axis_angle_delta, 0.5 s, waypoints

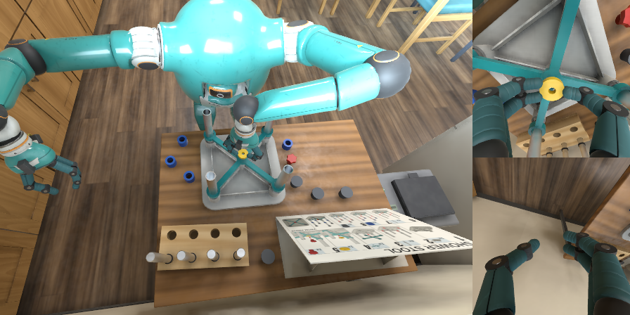R 460 -476 205, 30 11 -95, -35 94 0, 36, tips 0 -27 145, 12 27 147, -12 27 147. L 371 35 125, 1 2 -100, 57 82 2, 27, tips 0 25 129, 12 -20 131, -12 -20 131. Base. Camera 705 -54 787, -44 9 -89, 12 99 4

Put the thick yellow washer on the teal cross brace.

right position: 0.0 0.0 0.0; gripper: 3.7; thumb: 0.0 0.0 0.0; index: 0.0 0.0 0.0; middle: 0.0 0.0 0.0
left position: 0.0 -0.1 -2.2; rotation: 0.74 -0.67 -0.02 0.5; gripper: 1.3; thumb: 0.0 -0.5 -0.2; index: 0.0 0.6 -0.2; middle: 0.0 0.5 -0.2
base: 0.0 0.0 0.0
